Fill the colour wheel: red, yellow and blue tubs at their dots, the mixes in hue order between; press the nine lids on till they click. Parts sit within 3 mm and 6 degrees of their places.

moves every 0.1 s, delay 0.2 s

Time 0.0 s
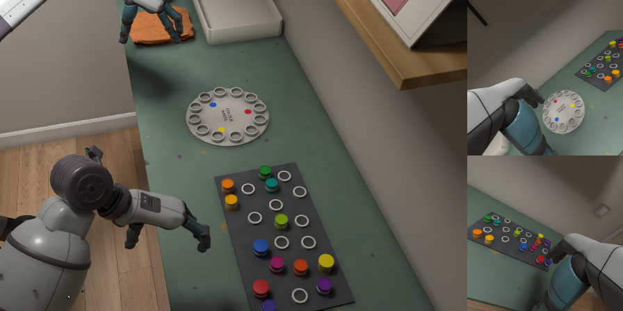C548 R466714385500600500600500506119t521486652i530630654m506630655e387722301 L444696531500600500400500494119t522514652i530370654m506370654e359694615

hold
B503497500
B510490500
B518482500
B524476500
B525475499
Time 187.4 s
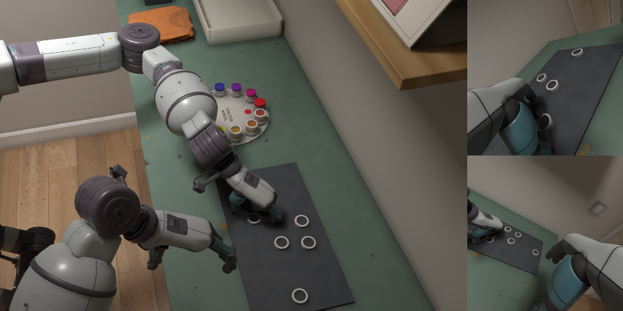C548 R479714373500600500600500506119t521486652i530630654m506630655e399721289 L514770435502600499404502528016t524468633i526418634m509447585e433715545

Lm500499497
hold
hold
L501498500m500499498
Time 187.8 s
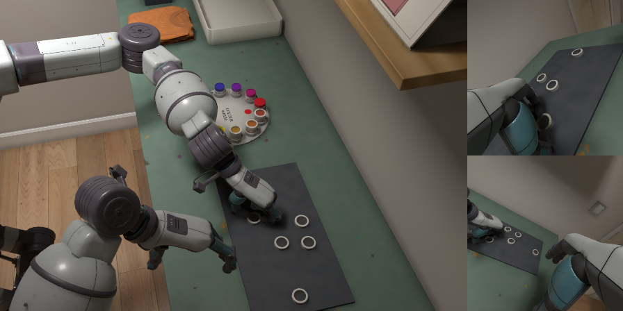C548 R479714373500600500600500506119t521486652i530630654m506630655e399721289 L514770435502600499404502528016t524468633i526418634m509446580e433715545

L501488500
L499477503
L495470508e497484509
L490472520500499500500e491484520
L486480530e485488529
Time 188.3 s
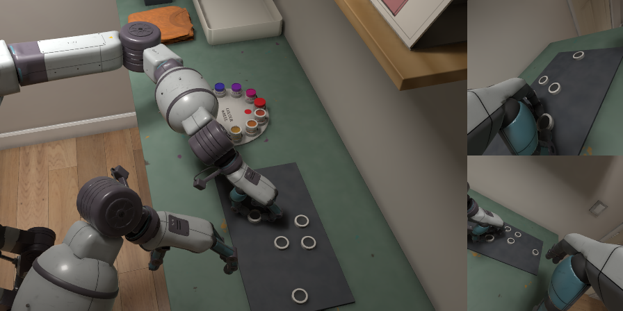C548 R480715373499600500600501506119t521486652i530630654m506630655e399721289 L514765435502600500404502528016t525468633i526417635m509445578e433713546

L484489536500499501500e481494533
L483493539500499501500e479496533
L481497539500499501500e475498536
L481499539e474499534
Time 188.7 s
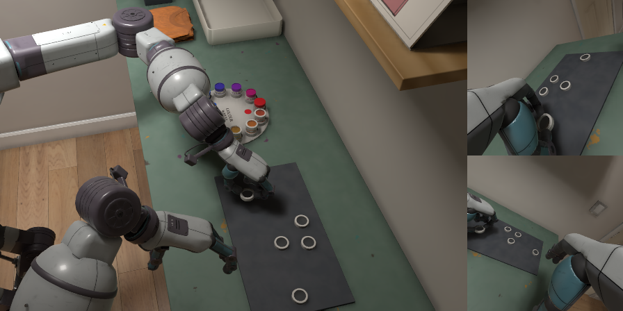C548 R479714373500600500600500506119t521486652i530630654m506630655e399721289 L509756446502600499404502527016t525468633i526417635m509445578e428708557

L481500539500499501500e473498533
L482501539500498501500
L482501539
L482500539
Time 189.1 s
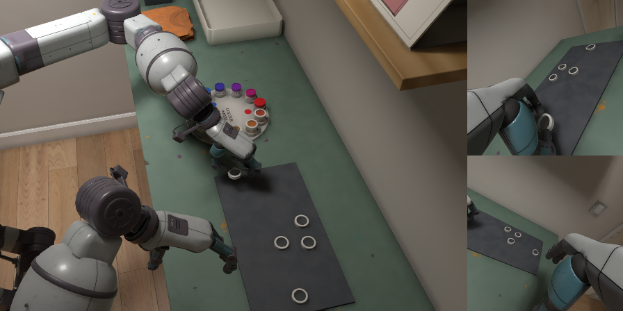C548 R479714373500600500600500506119t521486652i530630654m506630655e399721289 L500755463502600499403502526016t525468633i526418635m509445578e416707572

L482500539500499500500e468497528
L481500538e467495527
L481500538500499501500e466496526
L482501539e465498524
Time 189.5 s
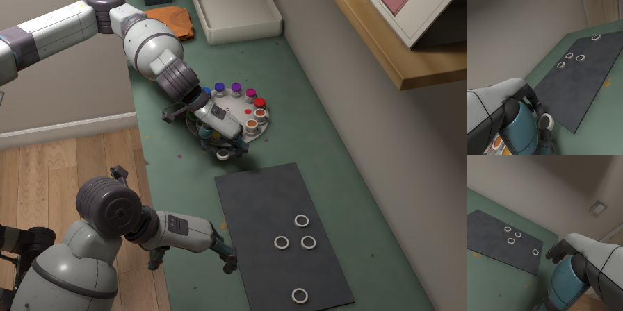C548 R479714373500600500600500506119t521486652i530630654m506630655e399721289 L493755480503600499403503524016t525468633i526418635m509445578e403707585

L482500539500499501500t500489496i502514495e464496523
L481500539t500490496i502512496
L481500539500499500500t500494497i501508497m500499500
L482500539500499500500t500496498i501507498
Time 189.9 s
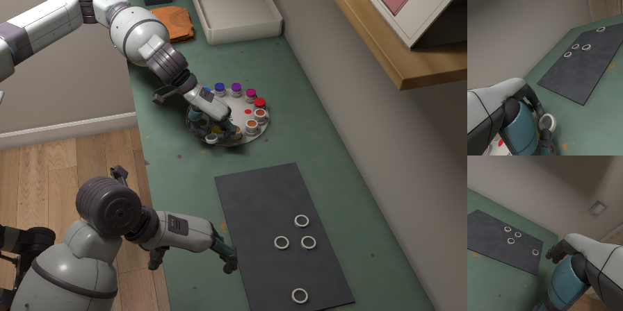C548 R480714373500600500600500506119t521486652i530630654m506630655e399721289 L484755497502600499403502523015t524468634i526419635m509445578e387705596

L482502539501499501500
L482502538500499501500t500496497
L483504534500499501500e463494513
L486506530
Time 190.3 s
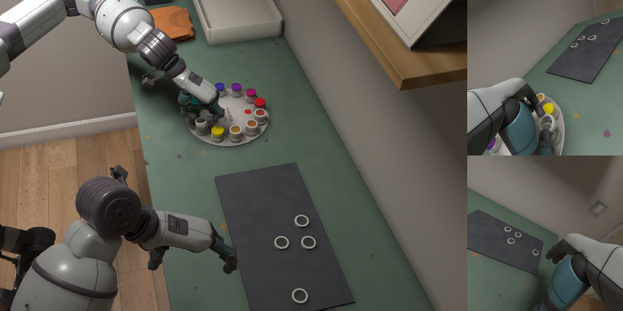C548 R479714373500600500600500506119t521486652i530630654m506630655e400722289 L476755514502600500402502522016t524468634i526419636m509444578e370705604

L492508519500499500500
L497510508
L500507501
hold
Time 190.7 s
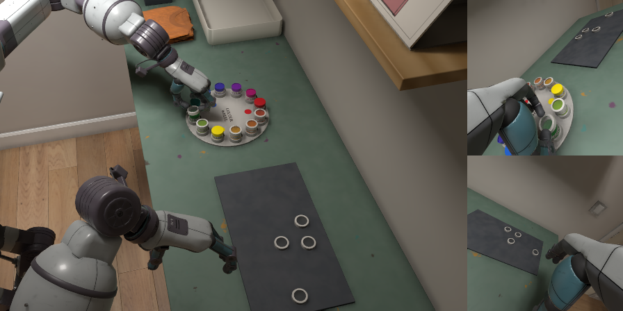C548 R479714373500600500600500506119t521486652i530630654m506630655e399721289 L470757526502600499402502520016t524468634i526419636m509444578e357703608

Lt500495497i501508496
Lt501493497i502509496
Lt501492496i502511495
Lt500491496i502512495
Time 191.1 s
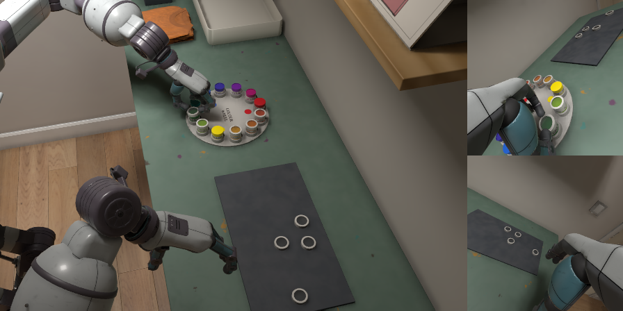C548 R479714373500600500600500506119t521486652i530630654m506630655e399721289 L470759527502600499402502520016t524468634i526419636m509444578e356704609

L501501500500500501500t500489495i502514494
L503501501501500506500
L505501502501500511500
L505500501501500508500
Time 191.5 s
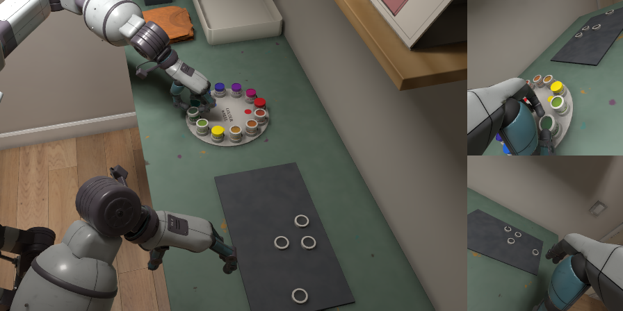C548 R479714373500600500600500506119t521486652i530630654m506630655e399721289 L470759527500600500402500520016t524468634i526419636m509444578e357704608

Lt501490496i502512495
Lt501491496
L500500500500500500500t501492496i502510496
Lt500496497i501507497
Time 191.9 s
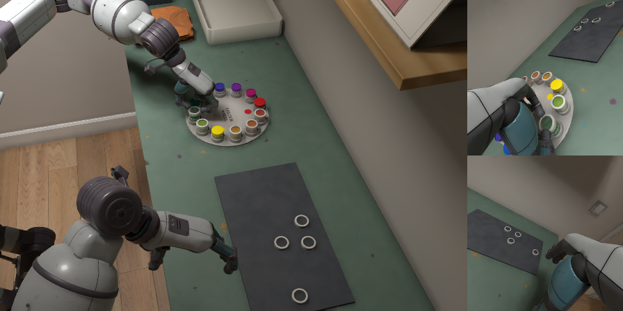C548 R480715373500600500600500506119t521486652i530630654m506630655e399721289 L471759527491600501402491520016t524468634i526419636m509444578e362704607

hold
hold
L500501500
L500503500
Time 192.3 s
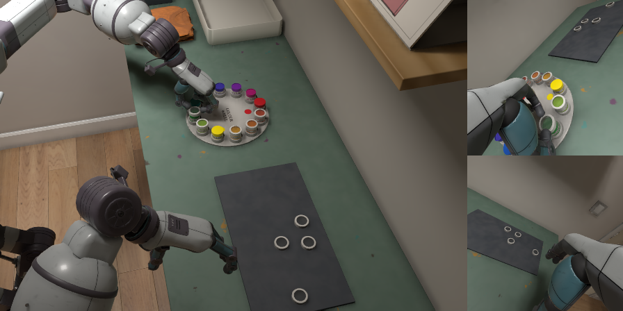C548 R480715373500600500600500506119t521486652i530630654m506630655e399721289 L471759527491600501402491520016t524468634i526419636m509444578e362704607

L500504500
L500504500t500495497i501508497
Lt500493497i501510496
Lt501492497i502511496
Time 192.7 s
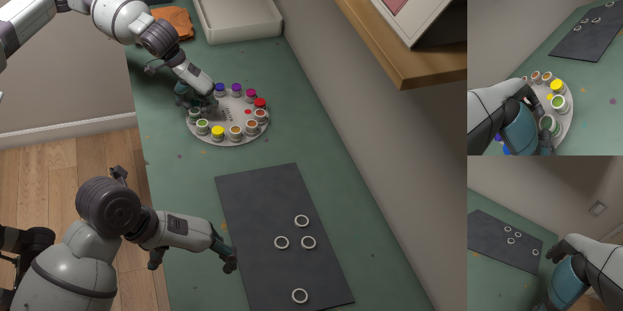C548 R479714373500600500600500506119t521486652i530630654m506630655e399721289 L471759527491600501402491520016t524468633i526419636m509444578e362704607

Lt500491496i502512495
Lt501489495i503514494
L500502500
L500499500
L499498500i502514494
L498499500t500491496i501512495
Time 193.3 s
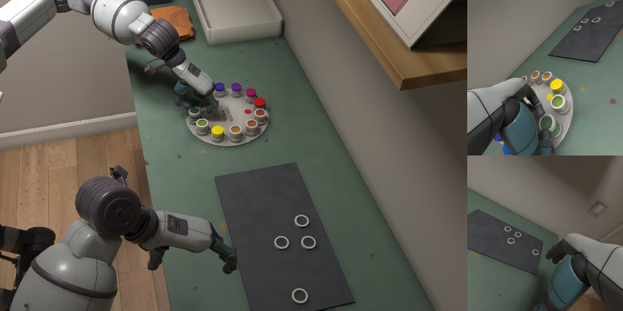C548 R479714373500600500600500506119t521486652i530630654m506630655e399721289 L471759527491600501402491520016t524467633i526419636m509444578e362704607

L499501500t500494497i501508497
L500504500t500496498i501507498
hold
hold
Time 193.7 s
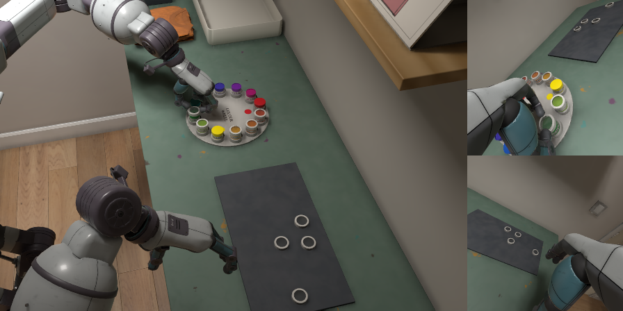C548 R479714373500600500600500506119t521486652i530630654m506630655e399721289 L471759527491600501402491520016t524468634i526419636m509444578e362704607

Li501507497
hold
hold
L500503500
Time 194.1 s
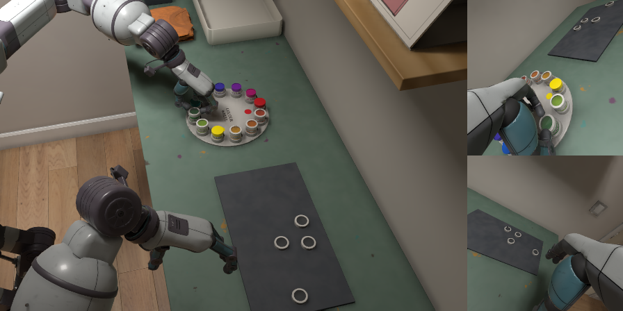C548 R479714373500600500600500506119t521486652i530630654m506630655e399721289 L471760527491600501402491520016t524468634i526419636m509444578e362704607

L500505500t500497498i501505498
Lt500499499i500502499
Lt500501500i500499500
hold
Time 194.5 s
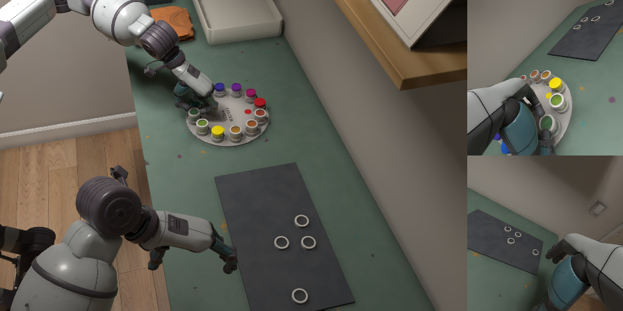C548 R479714373500600500600500506119t521486652i530630654m506630655e399721289 L471761527491600501402491520016t524468634i526419636m509444578e362704607

L500501500t500502500i500499500
Li500499500
Lt500504500i499497500
Lt500506500i499491500m500501504
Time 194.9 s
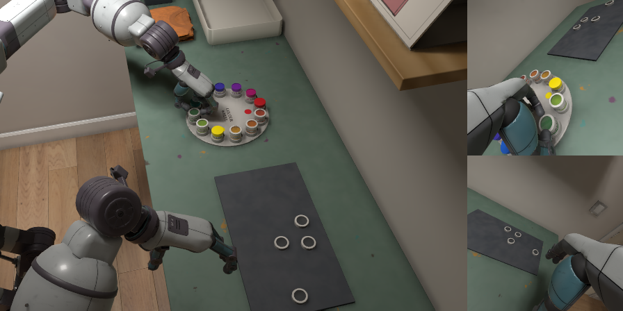C548 R479715373500600500600500506119t521486652i530630654m506630655e399721289 L471761527491600501402491520017t524469634i526418636m509444578e362704607

Lm500502509
Lt500502499i499495499m500502509
L500498500i500499499m500501509
L502491498t500499500m500500506
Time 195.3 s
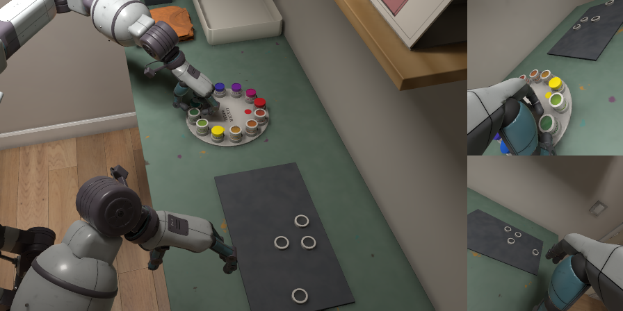C548 R479715373500600500600500506119t521486652i530630654m506630655e399721289 L471761527491600501402491520026t524475634i525410636m509445582e362704607

L505484494
L513483482500501499500e521495493
L522487470m500500501e534496488
L529492462500501499500e543500483
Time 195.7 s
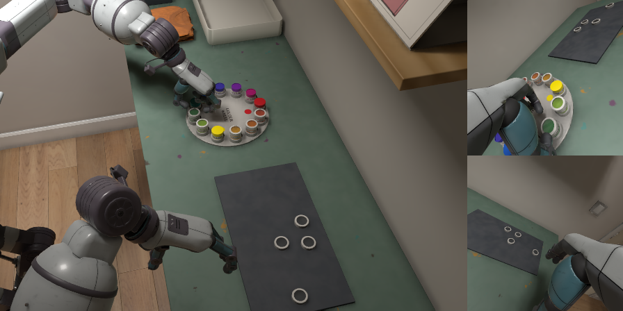C548 R479714373500600500600500506119t521486652i530630654m506630655e399721289 L472757526491600501402491520026t524474633i525409635m509446592e363704606

L532496459500501499500e548502478
L533498458500501498500e548503475
L532499458500501498500e545503474
L532500458500501498500e542503473
